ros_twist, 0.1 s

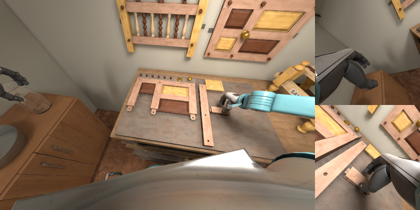R 368 -443 71, 1 0 -100, 94 -34 0, 38, tips 16 20 124, 21 71 125, 4 75 125. L 470 421 286, 21 2 -98, -97 -10 -21, 54, tips 15 -12 125, 21 -81 126, 4 -82 125. Base. Head -11 55. Camera 115 -14 567, 56 -11 -82, -20 -98 0

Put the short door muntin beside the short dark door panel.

right_twist: {linear: {x: 0.000, y: -0.001, z: -0.022}, angular: {x: -0.04, y: 0.01, z: -0.04}}
right_gripper: {position: 0.050}
right_thumb: {thumb_x: 0.000, thumb_y: 0.000, thumb_z: 0.000}
right_index: {index_x: 0.000, index_y: 0.000, index_z: 0.000}
right_middle: {middle_x: 0.000, middle_y: 0.000, middle_z: 0.000}
left_twist: {linear: {x: 0.000, y: 0.000, z: 0.000}, angular: {x: 0.00, y: 0.00, z: 0.00}}
left_gripper: {position: 0.054}
left_thumb: {thumb_x: 0.000, thumb_y: 0.000, thumb_z: 0.000}
left_index: {index_x: 0.000, index_y: 0.000, index_z: 0.000}
left_middle: {middle_x: 0.000, middle_y: 0.000, middle_z: 0.000}
cmd_vel: {linear: {x: 0.000, y: 0.000}, angular: {z: 0.00}}
head: {pan: 0.00, tilt: 0.00}
